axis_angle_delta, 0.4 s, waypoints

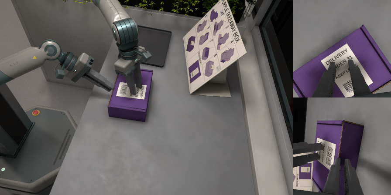R 523 43 873, 79 1 -61, -61 -1 -79, 10. L 633 46 889, 17 -7 -98, -40 -91 -1, 30. Base. Camera 721 -516 1565, -4 61 -79, 98 16 7

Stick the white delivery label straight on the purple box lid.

right position: 0.1 -0.1 -0.1; rotation: -0.30 0.94 0.18 0.1
left position: -5.0 -0.1 -0.6; rotation: -0.18 0.98 0.04 1.1; gripper: 3.0
base: 0.0 0.0 0.0
